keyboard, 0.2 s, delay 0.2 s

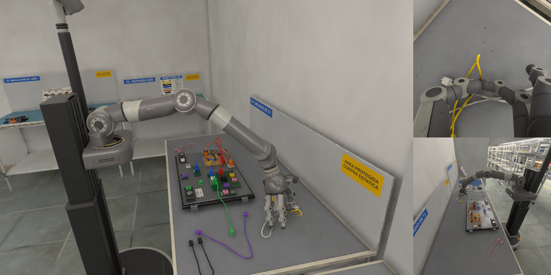R 302 700 887, 33 90 -29, -70 3 -71, 0, tips 0 -13 158, 30 95 176, 0 6 161, -30 94 176. Base. Camera 739, -2 36 93, 100 6 0

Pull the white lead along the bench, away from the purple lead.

> r3 w1
